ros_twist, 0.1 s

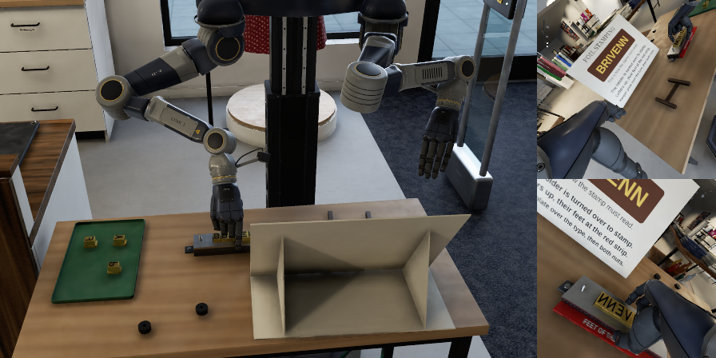R 418 -192 30, 1 5 -100, 100 4 1, 31, tips 15 15 124, 15 77 125, 6 45 63, -10 43 55, -22 42 51. L 318 300 162, 0 0 -100, -86 50 0, 96, tips 15 12 123, 21 -106 124, 4 -106 125, -13 -107 122, -28 -104 102. Base. Camera 1561 -200 927, -84 6 -54, 8 100 -1

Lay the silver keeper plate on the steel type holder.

right_twist: {linear: {x: 0.000, y: -0.001, z: -0.013}, angular: {x: 0.00, y: 0.00, z: 0.00}}
right_gripper: {position: 0.015}
right_thumb: {thumb_x: -0.015, thumb_y: -0.061, thumb_z: 0.016}
right_index: {index_x: -0.001, index_y: 0.055, index_z: 0.010}
right_middle: {middle_x: 0.000, middle_y: 0.000, middle_z: 0.000}
right_ring: {ring_x: 0.000, ring_y: 0.000, ring_z: 0.000}
right_little: {little_x: 0.000, little_y: 0.000, little_z: 0.000}
left_twist: {linear: {x: 0.002, y: 0.003, z: -0.001}, angular: {x: 0.00, y: 0.00, z: 0.00}}
left_gripper: {position: 0.096}
left_thumb: {thumb_x: 0.000, thumb_y: 0.000, thumb_z: 0.000}
left_index: {index_x: 0.000, index_y: 0.000, index_z: 0.000}
left_middle: {middle_x: 0.000, middle_y: 0.000, middle_z: 0.000}
left_ring: {ring_x: 0.000, ring_y: 0.000, ring_z: 0.000}
left_little: {little_x: 0.000, little_y: 0.000, little_z: 0.000}
cmd_vel: {linear: {x: 0.000, y: 0.000}, angular: {z: 0.00}}
